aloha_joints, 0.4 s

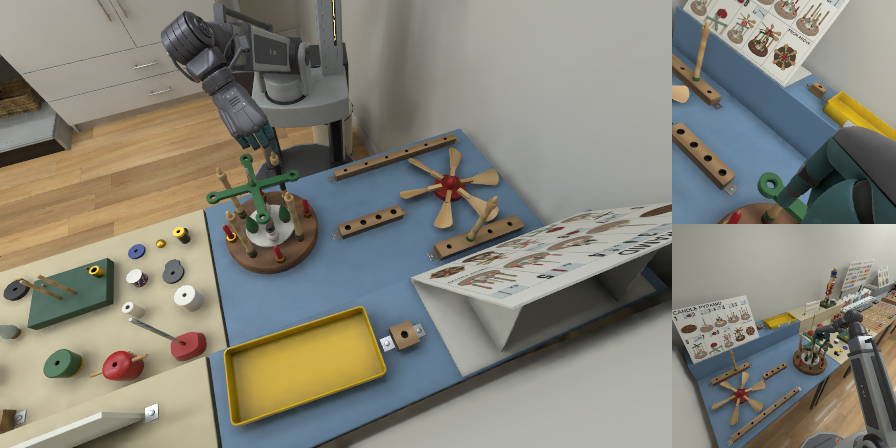R joints 13 123 42 33 -99 -27, 543 5 1060, -11 18 -98, 86 51 0, 17, tips 15 22 122, 15 72 123, 7 36 87, -9 32 78, -19 32 71. Torso joints 470. Base. Camera 1079 142 1549, -53 0 -85, 7 100 -5
[0.229, 2.144, 0.042, 0.570, -1.726, -0.479, 0.18, 0.015, 0.022, 0.122, 0.015, 0.072, 0.123, 0.007, 0.036, 0.087, -0.009, 0.032, 0.078, -0.019, 0.032, 0.071, 0.470, 0.000, 0.000, 0.000]

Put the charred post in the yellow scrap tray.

[0.228, 2.071, 0.021, 0.564, -1.664, -0.516, 0.18, 0.015, 0.022, 0.122, 0.015, 0.072, 0.123, 0.007, 0.036, 0.086, -0.009, 0.031, 0.078, -0.017, 0.032, 0.070, 0.470, 0.000, 0.000, 0.000]
